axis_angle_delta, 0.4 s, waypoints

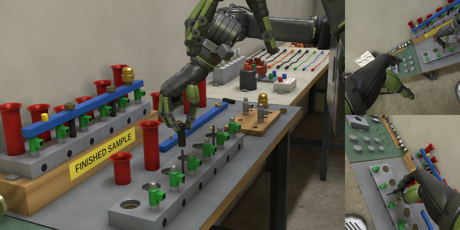R 424 147 182, -3 0 -100, 93 36 -3, 9, tips 16 34 124, 24 57 125, 6 59 125, -10 42 56, -22 42 51. L 282 383 396, 0 0 -100, -100 0 0, 96, tips 15 12 123, 21 -106 124, 4 -106 125, -13 -107 122, -28 -104 102. Base. Camera 197 1100 519, 24 -92 -30, -97 -24 -4

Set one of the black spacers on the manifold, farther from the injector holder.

right position: -0.1 -0.2 -1.8; rotation: -0.26 -0.96 -0.04 0.8; gripper: 0.0; thumb: 0.1 1.1 -0.3; index: -0.1 -0.4 -0.1; middle: 0.0 -0.4 -0.2; ring: 0.0 0.0 0.1; little: 0.0 0.0 0.0
left position: 0.0 0.0 0.0
base: 0.0 0.0 0.0
